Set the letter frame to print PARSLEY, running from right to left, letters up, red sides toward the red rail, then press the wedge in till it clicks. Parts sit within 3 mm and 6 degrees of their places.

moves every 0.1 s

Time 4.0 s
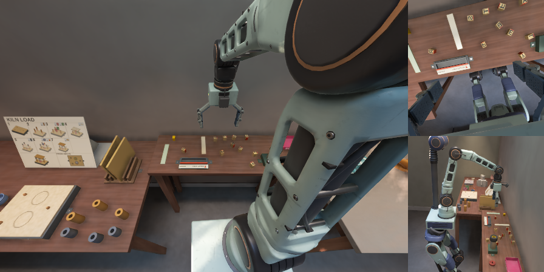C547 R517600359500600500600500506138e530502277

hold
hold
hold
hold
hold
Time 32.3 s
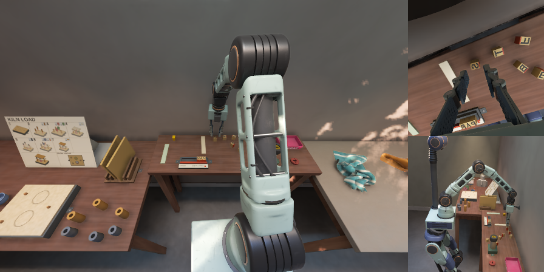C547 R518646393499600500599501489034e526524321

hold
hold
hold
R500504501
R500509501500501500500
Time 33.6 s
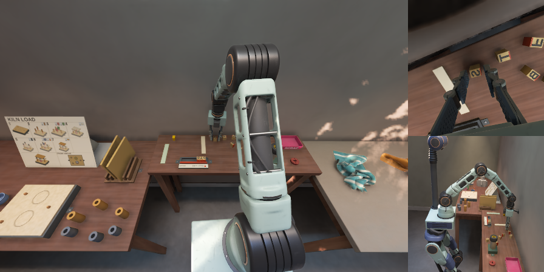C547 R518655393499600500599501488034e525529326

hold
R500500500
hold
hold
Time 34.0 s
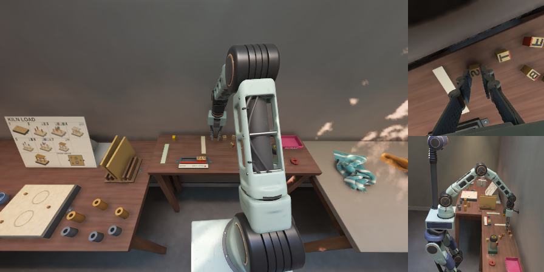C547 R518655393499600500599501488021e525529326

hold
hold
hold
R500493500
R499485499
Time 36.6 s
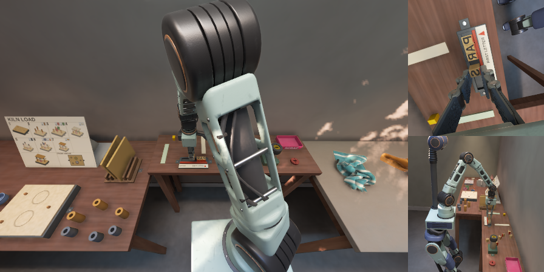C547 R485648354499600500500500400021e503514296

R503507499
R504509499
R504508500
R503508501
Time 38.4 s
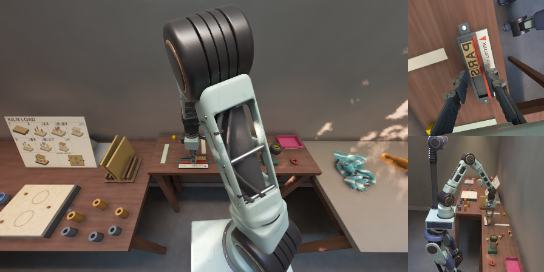C547 R487652354499600500499500400034e502515299

R504484500501497500493
R511478501501493500500
R522480502500488500500
R533488504499481500500
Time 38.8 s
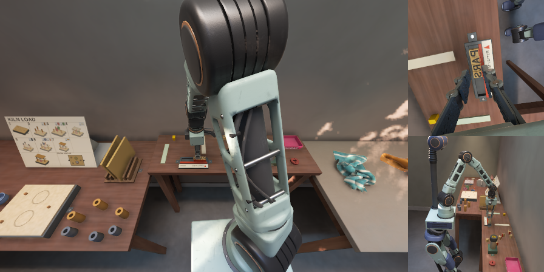C547 R494644355499600501513501401027e508511295

R543496505499474500500
R552499506500468499500
R557500506500465499500
R558500506500465500500
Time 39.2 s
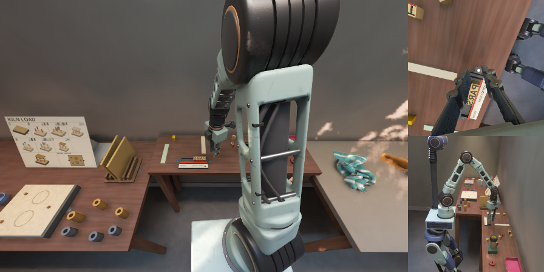C547 R517643358499600501558501418027e519509297

R558500506500465500500
R558500506500464500500
R558500507500464499500
R558501506500464499500
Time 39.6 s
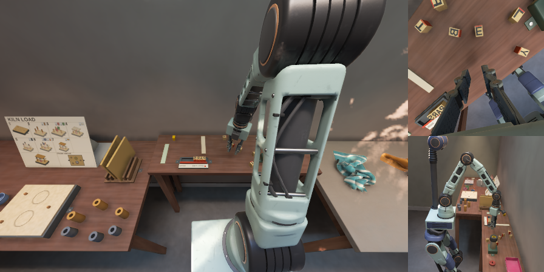C547 R542644361499600500591501459027e532509300

R557500506500465500500
R557500506501465500500
R552500506501468499500
R544501505500473499500
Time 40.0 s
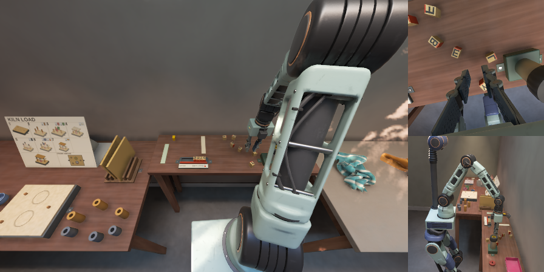C547 R566644363499600500600501507027e544512303

R531503504500480499500
R520505503501487499500
R511505501501493500500
hold
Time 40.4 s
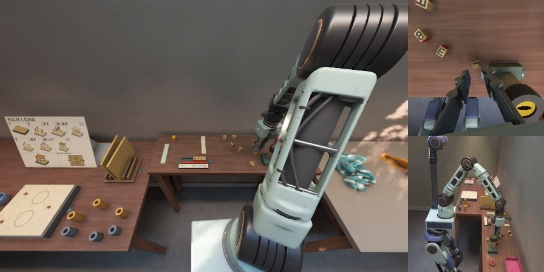C547 R574646364499600501597501524027e550514305

hold
R499500500500500499500
hold
hold
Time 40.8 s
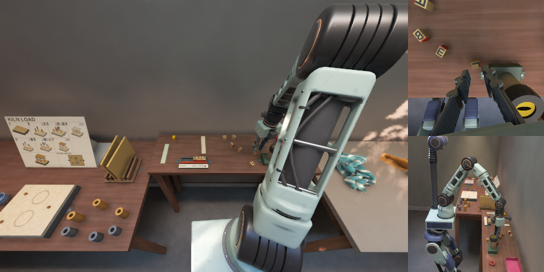C547 R574646364499600501597500525027e550514305

R501504502500501500500
R501509503500502500500
R501517502
R500522500
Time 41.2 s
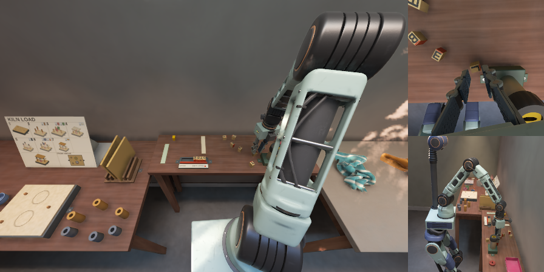C547 R574651365499600501597500523027e551516308

R500519500
R500512500
R500505500
hold
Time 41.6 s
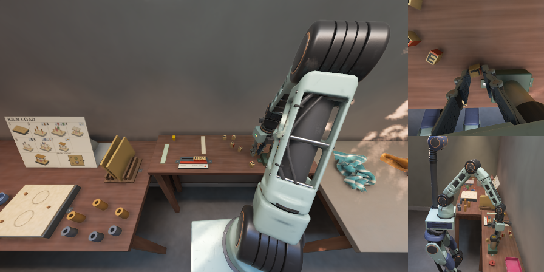C547 R574656365499600501597500523027e553519312

R500500500
R500500500500500500473
hold
hold
hold
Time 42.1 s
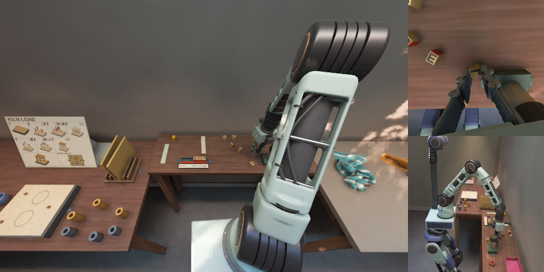C547 R574656365499600501597500523021e553519312

hold
hold
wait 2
R500493500
R499485500
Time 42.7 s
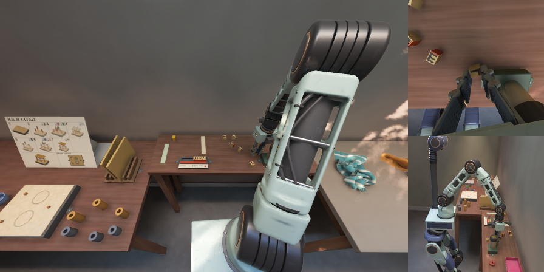C547 R574654365499600501597500523021e552518311

R494476499500504500500
R486471498500508500500
R472477497499515500500
R459488495499522500500
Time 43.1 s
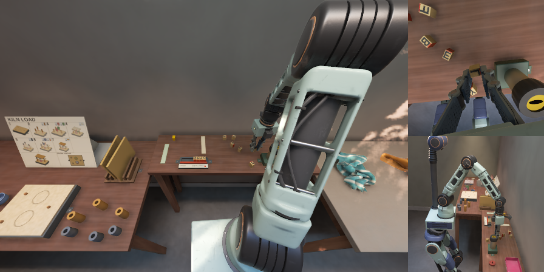C547 R568644364499600501599501510021e546513305

R449496495499528500500
R441498494500533500500
R437500493500535500500
R438501493500535501500
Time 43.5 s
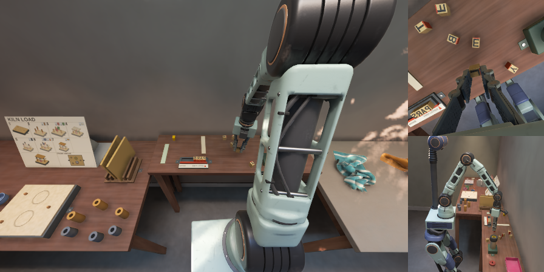C547 R543643361500600501593500464021e533509300

R438500494500535501500
R438500493500536501500
R437500493500536501500
R437500493500535501500
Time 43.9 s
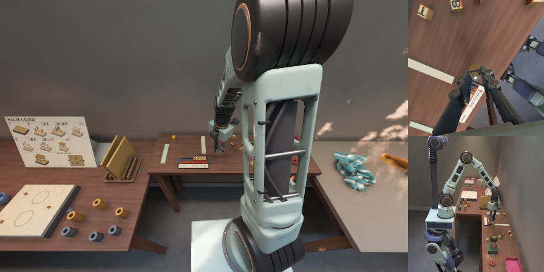C547 R516643358500600501562501422021e521509297

R438500493499535501500
R440500494500534501500
R447500495500530501500
R457500495500525500500
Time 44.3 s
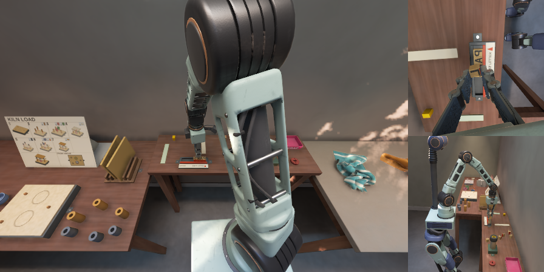C547 R490643355500600501518501402021e508511295

R471501497500518501500
R482502498500511501500
R492507500
R498512500
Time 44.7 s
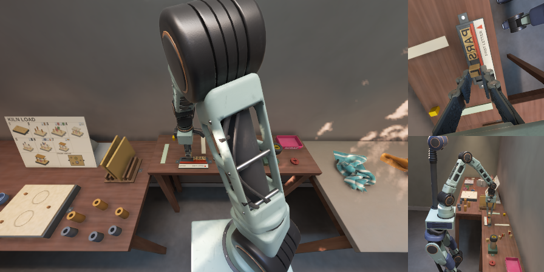C547 R481644354499600500499500400021e503513295

R500513500
R501509500
R501505500
hold
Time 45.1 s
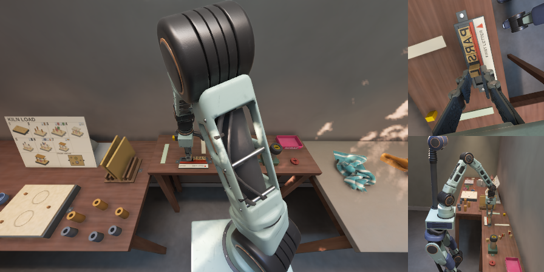C547 R481648354499600500500500400021e502514297

R500500500
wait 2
R501502500
R502504500
R503506500
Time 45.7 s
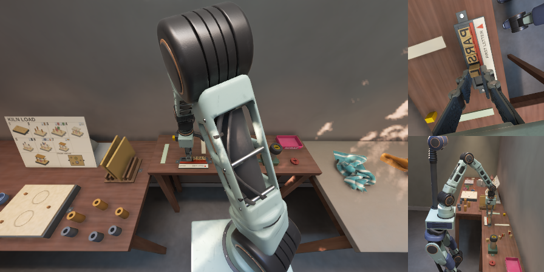C547 R481649354499600500500500400021e501515297

R503508500
R503508500
R503506500
R502504500
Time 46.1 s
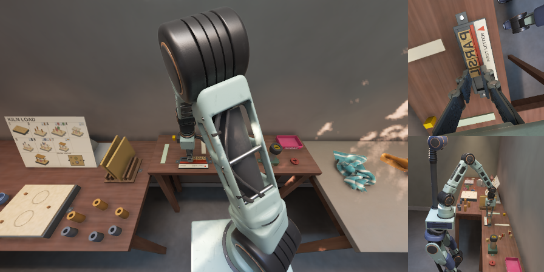C547 R483652354499600500500500400021e501516299

R502503500
hold
hold
hold
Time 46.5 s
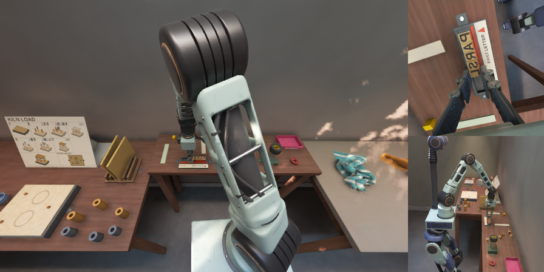C547 R483653354499600500500500400021e501516300

R500500500500501500513
hold
hold
hold
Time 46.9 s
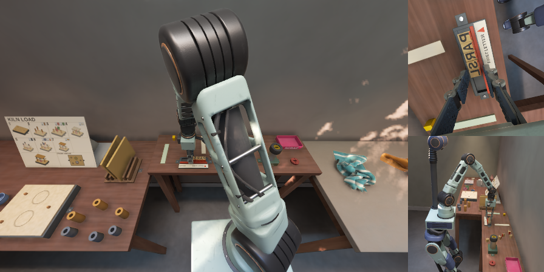C547 R483653354499600500499500400034e501516300

hold
hold
R500497500
R500491500500499500500
R503484501500496500500
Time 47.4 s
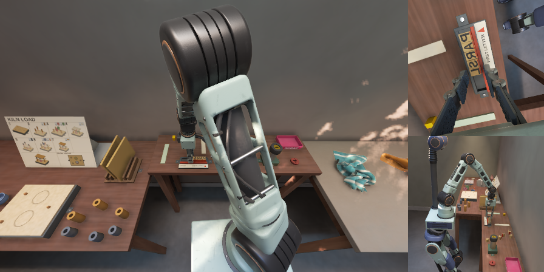C547 R483651354499600500500500400034e502515299

R508478502500492500500
R516480504500485500500
R523489505500477499500
R529496507500471499500
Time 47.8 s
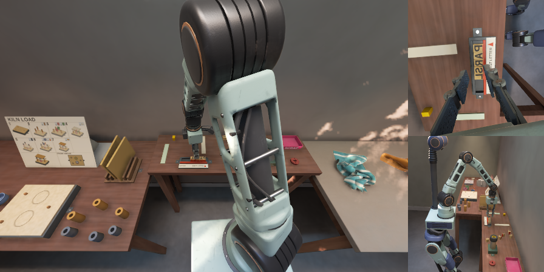C547 R491644356500600501527501404034e508512296

R534499508500466500500
R536500509500464500500
R537500510500463500500
R537500510500462500500
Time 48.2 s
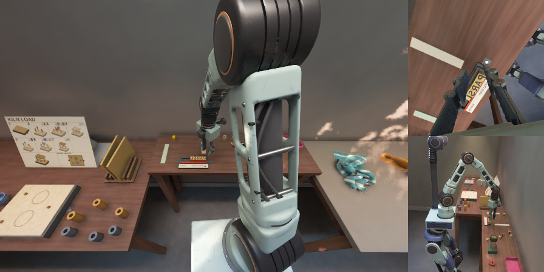C547 R507644360499600501573501432034e517511299

R536500509500463500500
R536500509500463499500
R537500509500463499500
R537500509500463500500
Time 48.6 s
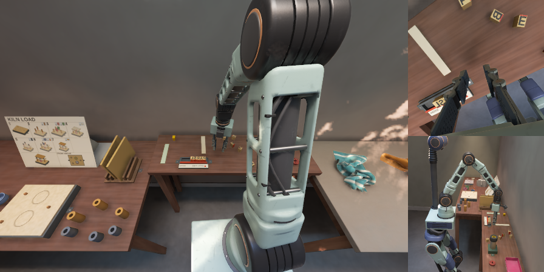C547 R523644364499600500598501481034e527511302

R537500509500463500500
R536500509500463500500
R536500509500463500500
R537500510501463500500
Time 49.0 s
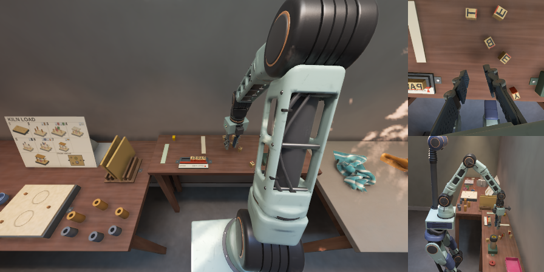C547 R539644369499600500593501536034e537512305

R536500509501463499500
R532500508500467499500
R527501507500472500500
R521503506500479500500
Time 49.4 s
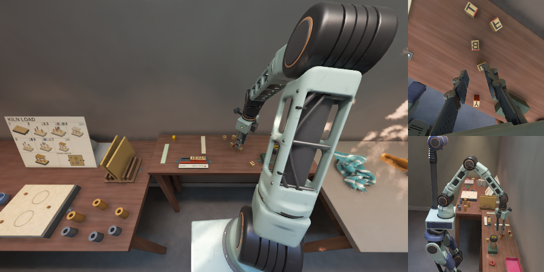C547 R553644372499600500567501574034e546514307

R514505503500486500500
R507506502500492500500
hold
hold
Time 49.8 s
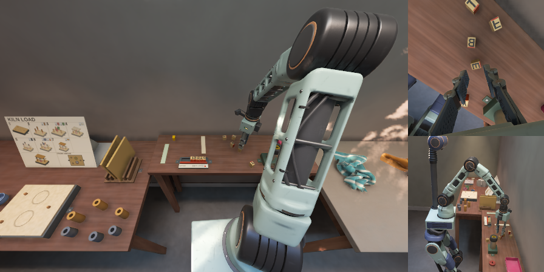C547 R555646373499600500559501581034e549516309

hold
hold
R500504500
R500509501
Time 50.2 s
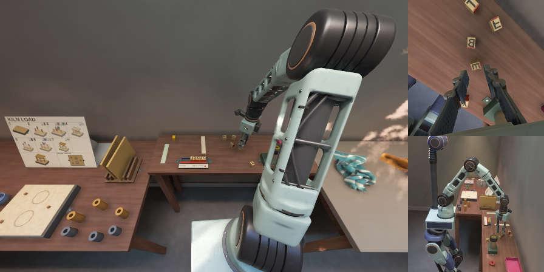C547 R555647373499600500559500581034e549516309

R500517501
R500521501
R500518500
R500512500
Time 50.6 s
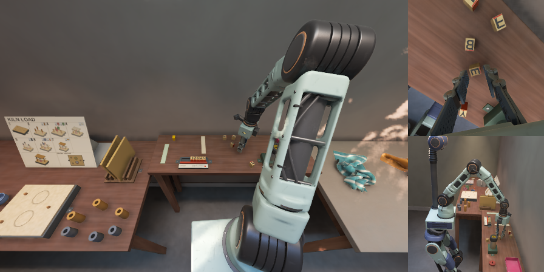C547 R555654373499600500559501581034e550519313

R500506500501500499500
R500502500
hold
R500500500500500500466
R500500500
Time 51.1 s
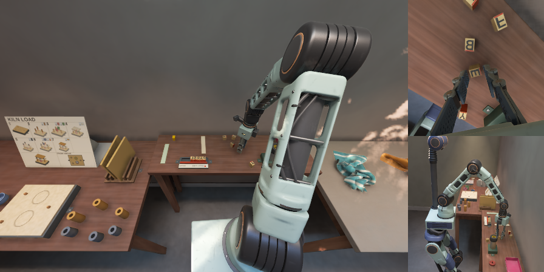C547 R555655373500600501559500581034e550520314

hold
hold
hold
hold
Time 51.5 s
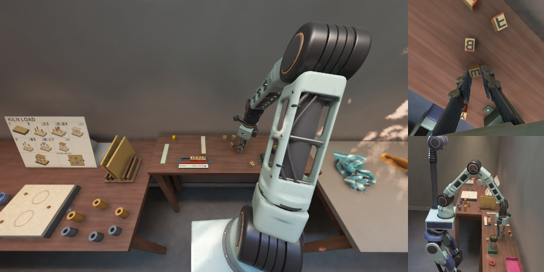C547 R555655373500600501559500581022e550520314

hold
hold
hold
hold
R500494500
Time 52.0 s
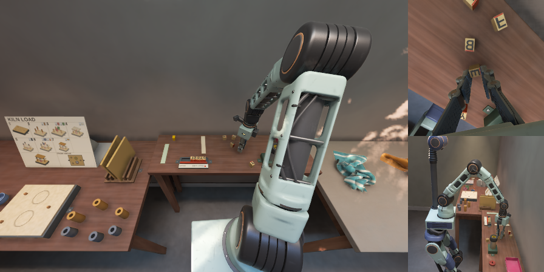C547 R555655373500600501559500581021e550520314

R499486500500501500500
R495477499500505500500
R490471497500509500500
R482477495500516500500
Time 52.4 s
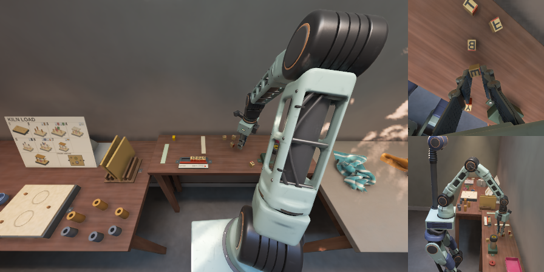C547 R553646373500600501565499576021e547515309

R474487494499524501500
R466495492499531501500
R462499491500535500500
R460500491500537500500
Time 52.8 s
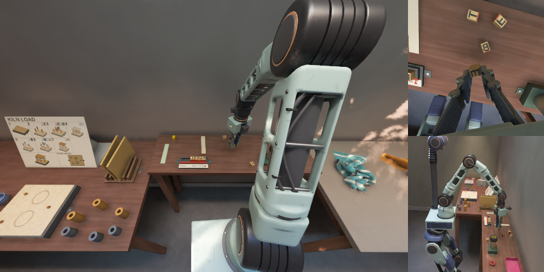C547 R539643369500600501591500541021e538512305

R459500491499537500500
R459500490499538501500
R459500490500538501500
R460500491500538500500
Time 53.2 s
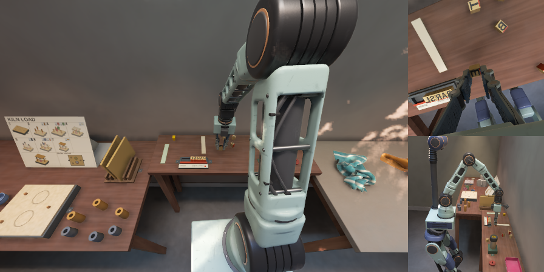C547 R521643365499600501599501486021e528511302

R459501490500538500500
R459500490500538500500
R460500491500538501500
R460500491500537501500
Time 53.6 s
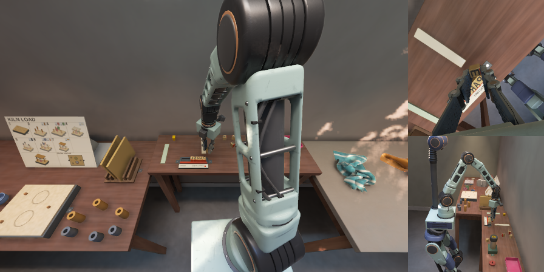C547 R504643361499600501576501435021e517511299

R459500491500538501500
R459500490500538500500
R461500491500536500500
R466500492500532500500
